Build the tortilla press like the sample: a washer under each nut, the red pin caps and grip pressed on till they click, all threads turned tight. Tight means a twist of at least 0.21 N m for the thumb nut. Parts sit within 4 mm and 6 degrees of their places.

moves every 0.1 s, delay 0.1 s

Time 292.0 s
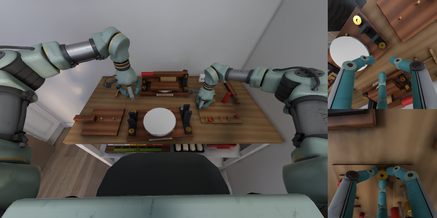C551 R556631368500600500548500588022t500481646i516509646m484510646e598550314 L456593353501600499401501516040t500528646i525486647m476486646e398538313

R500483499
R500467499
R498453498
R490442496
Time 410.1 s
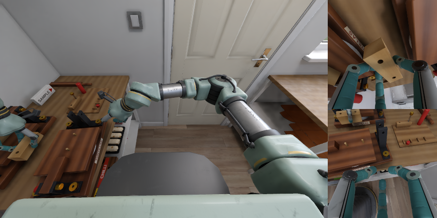C550 R435602324429569510547536581032t500476647i521512646m480512647e547563327 L349612295496594467599509513027t500534647i508487641m494487641e352550244

hold
hold
hold
L504496499
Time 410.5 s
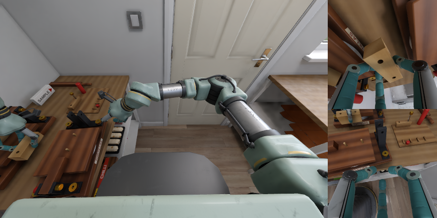C550 R435602324429569510547536580032t500476647i521512646m480512647e547563327 L349612295496594467599509512027t500534647i508487641m494487641e352550244

L516491500500500499500
L530485502501500497500
L547479504501500496500
L559475506501500495500
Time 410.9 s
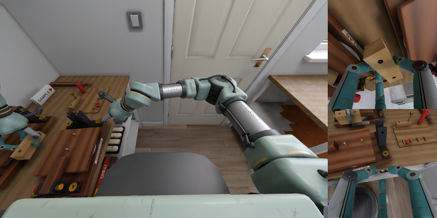C550 R435602324429569510547536580032t500476647i521512646m480512647e547563327 L354610296497594467599507512027t500534647i508487641m494487641e353550244

L566474506501500495500
L570476506501500494500
L571481507501500494500
L569488506501500494500
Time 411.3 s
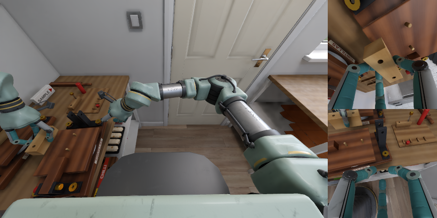C550 R435602324429569510547536580032t500476647i521512646m480512647e547563327 L374603298502595469599502512027t500534647i508487641m494487641e353549248

L554503505
L536515502500500496500
L518517500
L508511499
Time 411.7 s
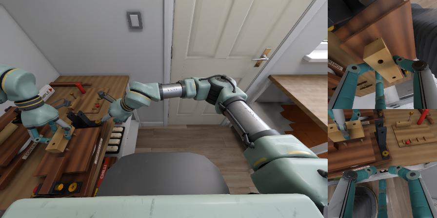C550 R435602324429569510547536580032t500476647i521512646m480512647e547563327 L390604300506595469599498512027t500534647i508487641m494487641e354550255

hold
hold
hold
hold
L501499500
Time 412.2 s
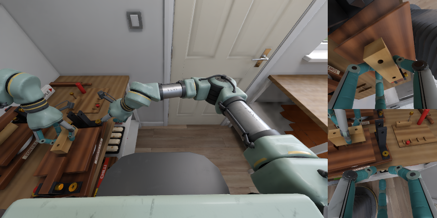C550 R435602324429569510547536580032t500476647i521512646m480512647e547563327 L391607300507595469599496512027t500534647i508487641m494487641e354551256

L500501501501500501500
L500503501
L500504500
L501505499501500501500
L501505499
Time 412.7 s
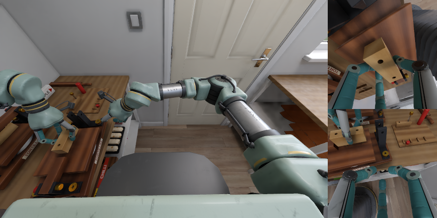C550 R435602324429569510547536580032t500476647i521512646m480512647e547563327 L391608300507595470599497512027t500534647i508487641m494487641e354551256

L501505499
L501505499
L501505499
L501506499
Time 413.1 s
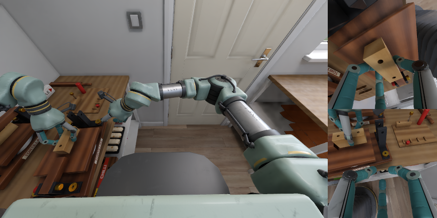C550 R435602324429569510547536580032t500476647i521512646m480512647e547563327 L391610300506595470599498512027t500534647i508487641m494487641e354552256

L501506499
L501505499
L501505499
L501505499
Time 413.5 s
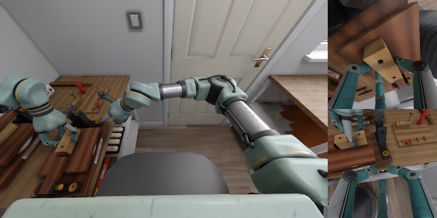C550 R435602324429569510547536580032t500476647i521512646m480512647e547563327 L391612300506595470599498512027t500534647i508487641m494487641e354552256

L501504499
hold
L501502499
L501498499
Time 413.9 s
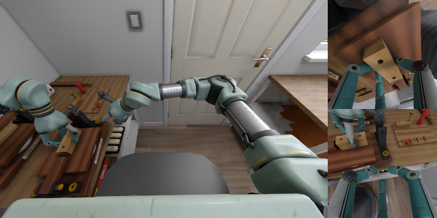C550 R435602324429569510547536580032t500476647i521512646m480512647e547563327 L391613301506595470599497512027t500534647i508487641m494487641e354553256

hold
hold
hold
hold
hold
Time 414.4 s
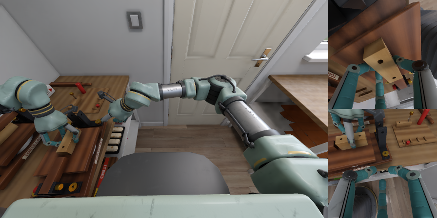C550 R435602324429569510547536580032t500476647i521512646m480512647e547563327 L391613300506595470599497512027t500534647i508487641m494487641e354553256

L501499499t500471488i499516496m501515497
Lt500493498i500504499m500504499
Lt500501500i501500500m499500500
Lt500503500i502499500m498499500
Lt500503500i504499500m496499500
Lt500504499i508497501m492497501
L502498499t500511499i523491504m476490504
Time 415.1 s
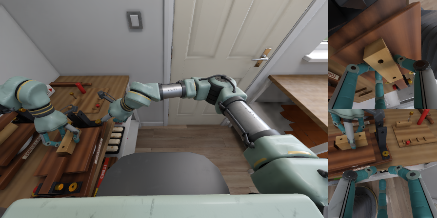C550 R435602324429569510547536580032t500476647i521512646m480512647e547563327 L391613301506595470599497512032t500538647i509485641m492485641e354553256

Lt500508500i522494505m476494505
Lt500502500i518496503
Lt500496500i510498502m490500502
Lt500495500i510499502
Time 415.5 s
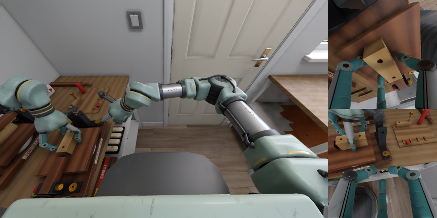C550 R435602324429569510547536580032t500476647i521512646m480512647e547563327 L391613300506595470599498512062t500546647i527480645m469479646e354553256

Li511499502
L501499500i512499502
L502498500i513499502
L502497500i513498502
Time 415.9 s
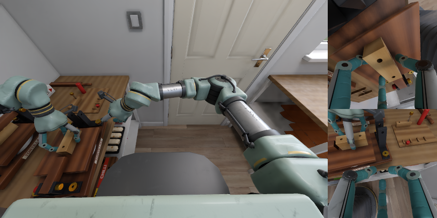C550 R435602324429569510547536580032t500476647i521512646m480512647e547563327 L391613301506595470599498512062t500541647i530480645m465479646e354553256

L502496499i513498502
L501495499
L501495499
L501495499i507498501
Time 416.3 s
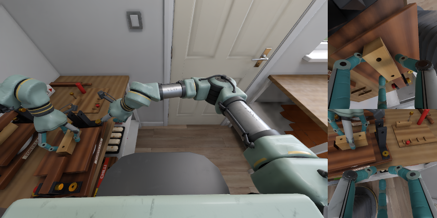C550 R435602324429569510547536580032t500476647i521512646m480512647e547563327 L391612301506595470599498512067t500541647i538480647m465479646e354552256

L501496499i504498501
Li501498501
Li498499500
L501498499i495500500
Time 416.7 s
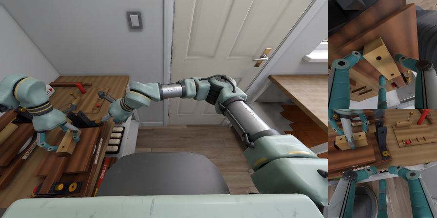C550 R435602324429569510547536580032t500476647i521512646m480512647e547563327 L391611301506595470599498512071t500541647i544478648m465479646e354552256

Li493501499
Li494502499
R506498499500500499500 L501495499
R522497498498502496500 L501484499
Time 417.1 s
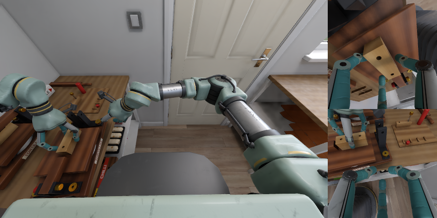C550 R435602324429569510547536580032t500476647i521512646m480512647e547563327 L391611301506595470599498512067t500541647i537479647m465479646e354552256

R542496498496504493500 L498473499500498501500t500501500m498500500
R563495498493506490500 L487463500501492503500
R577494498492508487500 L471464500502484505500
R585494497491509486500 L448476501505472508500
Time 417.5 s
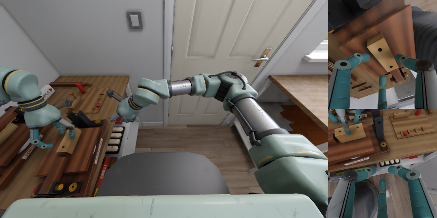C550 R448602324434575510553536577032t500476647i521512646m480512647e554560327 L389603301506595471599499516067t500542647i536479647m464479646e354551256

R587493496492509485500 L432492502506464511500
R588494496492509484500 L424503501506460511500
R588494497491509484500 L427508501506461511500
R588494498491509484500 L436508501506466509500
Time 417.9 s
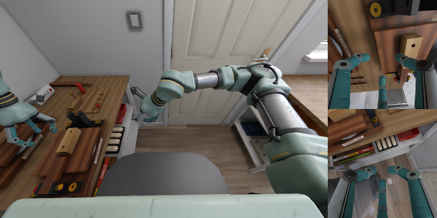C550 R474600324448585509566533568032t500476647i521512646m480512647e573551325 L369600302506597478586506551068t500542647i536479647m464479646e352549247

R589494498491510484500 L450506501505473508500
R589494497493510484500 L468504500503482505500
R589494497493510484500
R588494496494510484500
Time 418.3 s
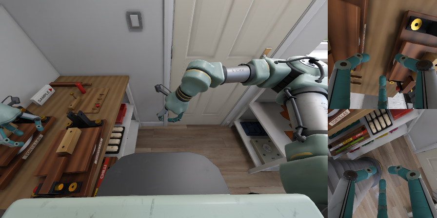C550 R502599323464593506577527558032t500476647i521512646m480512647e592544318 L354603303504599484568509573068t500542647i536479647m464479646e352549241

R588494497494511484500
R588494497495511484500
R588494497495511484500
R587494497495511484500
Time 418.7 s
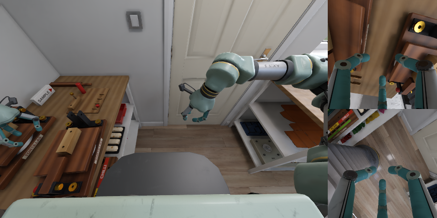C550 R529598323480598504587516547032t500476647i521512646m480512647e608537307 L353603303504599485566509574068t500542647i536479647m464479646e352549241

R582495497495510484500
R570496498496509486500
R554497498497507489500
R534498499
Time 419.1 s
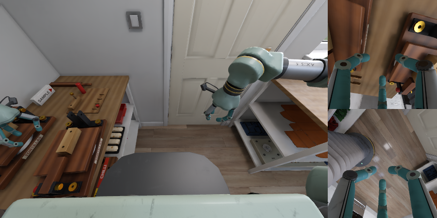C550 R554597323496600500593504537032t500476647i521512646m480512647e620534295 L352603303504599485566509574068t500542647i536479647m464479646e351549241

hold
hold
hold
L501498499
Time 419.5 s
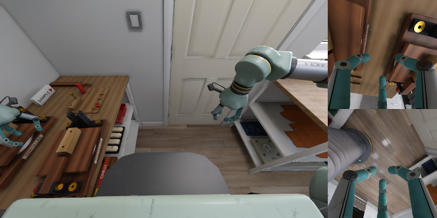C550 R560596323500600499594500534032t500476647i521512646m480512647e623533291 L352603303504599485566509574068t500542647i536479647m464479646e352549241

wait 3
B502500500
B507500500
R501499499 B513500500
B519500500
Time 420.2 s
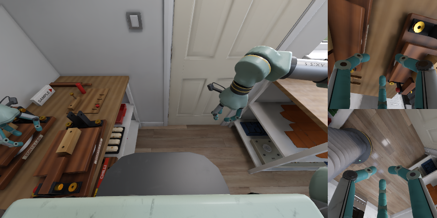C550 R560596323500600500594500534032t500476647i521512646m480512647e623533292 L352603303504599485566509574068t500542647i536479647m464479646e351549242

B526500500
B532500501
B537499501
B542499501
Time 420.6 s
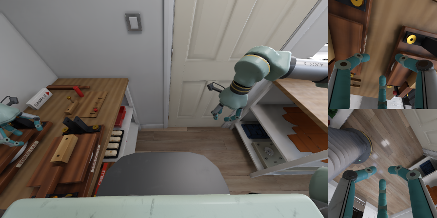C550 R560596323500600499594500534032t500476647i521512646m480512647e623533292 L352603304504599485566509574068t500542647i536479647m464479646e351549243

B546500500
B550500500
B554499501
B557499501
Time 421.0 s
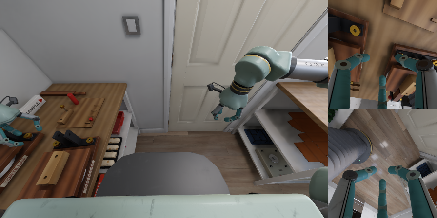C550 R560596323500600499594500534032t500476647i521512646m480512647e623533291 L352603303504599485566509574068t500542647i536479647m464479646e351549242

B559500501
B560500500
B561500501
B562499501
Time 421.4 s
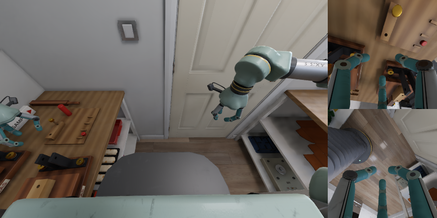C550 R560596323500600499594500534032t500476647i521512646m480512647e623533291 L352603303504599485566509574068t500542647i536479647m464479646e351549242

B561499501
B560499500
B558500500
B555500501
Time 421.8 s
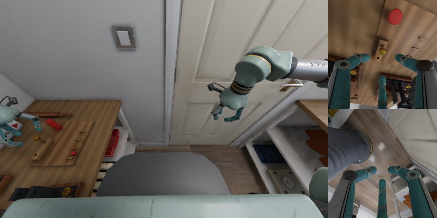C550 R560596322500600499594500534032t500476647i521512646m480512647e623533290 L352603303504599484566509574068t500542647i536479647m464479646e351549241

B552500501
B548499501
B544499500
B539500500
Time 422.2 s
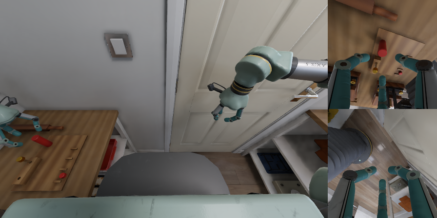C550 R560596322500600499594500534032t500476647i521512646m480512647e623533290 L352603302504599484566509574068t500542647i536479647m464479646e352549240

B535500500
B529500501
B523500501
B516500500
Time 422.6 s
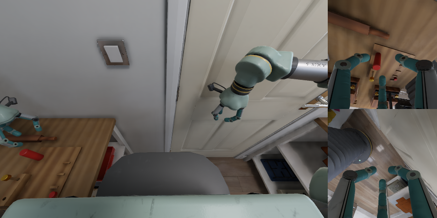C551 R560596322500600499594500534032t500476647i521512646m480512647e623533290 L352603302504599484566509574068t500542647i536479647m464479646e351549240

B510500500
hold
hold
hold
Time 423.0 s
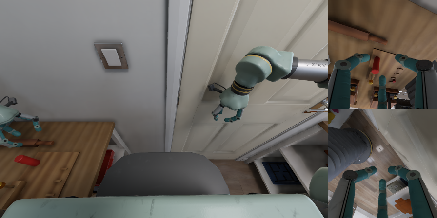C551 R560596322500600499594500534032t500476647i521512646m480512647e623533290 L352603302504599484566509574068t500542647i536479647m464479646e351549240

hold
hold
hold
hold
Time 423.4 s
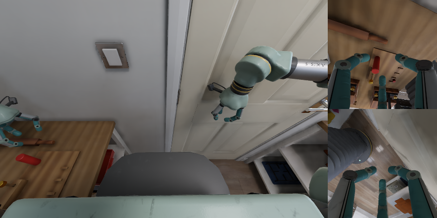C550 R560596323500600499594500534032t500476647i521512646m480512647e623533291 L352603303504599485566509574068t500542647i536479647m464479646e351549242

hold
hold
L484506499502490502500
L466514500504480504500
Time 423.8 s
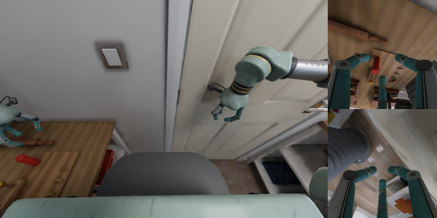C550 R560596322500600499594500534032t500476647i521512646m480512647e623533291 L352603303504599485566509574068t500542647i536479647m464479646e351549241

L445525501506468505500
L432532501508462505500
L424537502509458505500
L424539501509458505500
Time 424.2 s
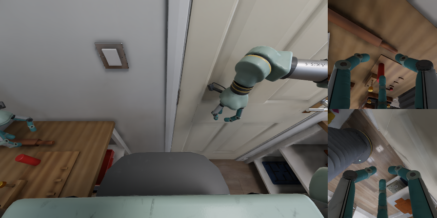C550 R560596322500600499594500534032t500476647i521512646m480512647e623533291 L339609304503599490544507589068t500542647i536479647m464479646e351550240

L438536501507465505500
L455531500505475504500
L474521500503486503500
hold
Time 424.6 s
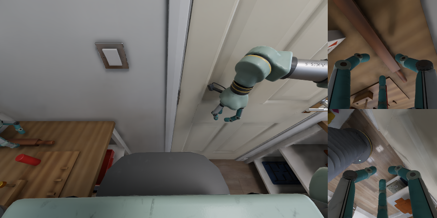C550 R560596323500600499594500534032t500476647i521512646m480512647e623533291 L319621305501600498506501600068t500542647i536479647m464479646e352552244

hold
hold
hold
hold
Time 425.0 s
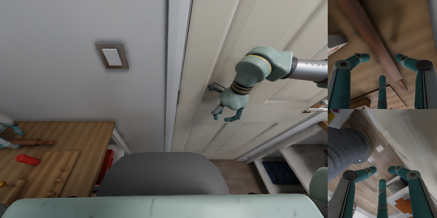C550 R560596322500600499594500534032t500476647i521512646m480512647e623533291 L315624305500600500500500600068t500542647i536479647m464479646e352553246

L503503500500499500500
L504507501
L504511501
L503514500
L501515500
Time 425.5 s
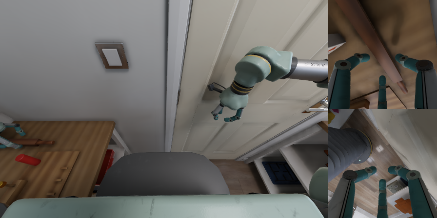C550 R560596322500600499594500534032t500476647i521512646m480512647e623533291 L316626305500600500500500600068t500542647i536479647m464479646e352553246

L501515499
L501510499
hold
hold
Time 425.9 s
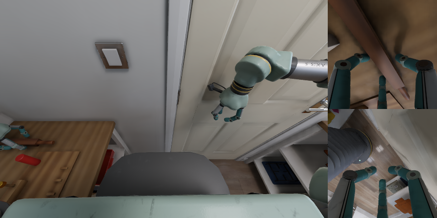C550 R560596322500600499594500534032t500476647i521512646m480512647e623533291 L316631305500600500499500600068t500542647i536479647m464479646e352554247

hold
hold
Lt500492500i492504500m507504500
Lt500488500i489506500m510506500
Lt500488500i489506500m510506500
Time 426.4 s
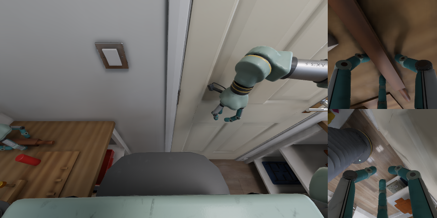C550 R560596322500600499594500534032t500476647i521512646m480512647e623533291 L316632305500600500499500600061t500538647i533481647m466481647e352555248

Lt500488500i489506500m510506500
Lt500488500i489506500m510506500
Lt500501500i500500499m511506500
Lt500492496i491508495m508507496
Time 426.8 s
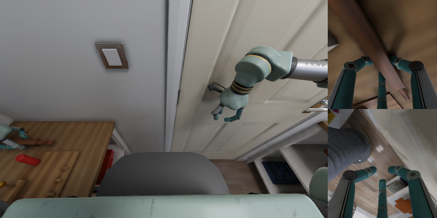C550 R560596322500600499594500534032t500476647i521512646m480512647e623533291 L316632305500600500499500600040t500528648i522485648m476484648e352554247

Lt500477489i475518484m523517485
Lt500463479i463524471m532522472
Lt500461476i467524471m531523472
Lt500458474i479525479m521524480
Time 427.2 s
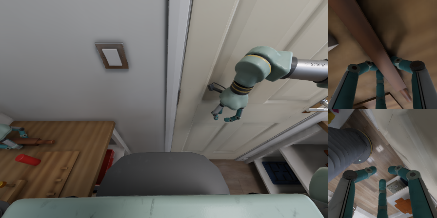C550 R560596322500600499594500534032t500476647i521512646m480512647e623533291 L316632305500600500499500600022t500529647i505487640m493487640e352555247

Lt500461477i485526483m517525483
Lt500461477i486527483m516526483
Li487528483m515526483
hold
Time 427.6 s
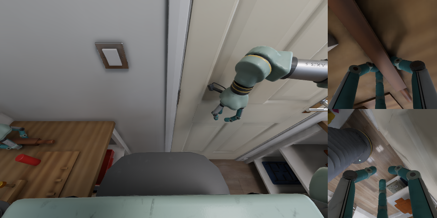C550 R560596322500600499594500534032t500476647i521512646m480512647e623533291 L316632305500600500499500600021t500529646i504487640m494487641e352555247

Lt500460476i488528483m513527483
Li489529484m512528484
hold
Li491530485m511528485
Li492530485m510529484
hold
L501497499t500459475i493531485m508529485
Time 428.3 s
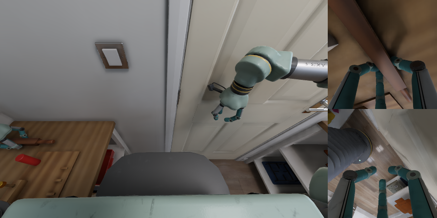C550 R560596322500600499594500534032t500476647i521512646m480512647e623533291 L316632305500600500499500600021t500529646i505488641m493488641e352555247

Li494531486
Lm507530485
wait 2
R511499491 L501490499
R521499483 L503482499
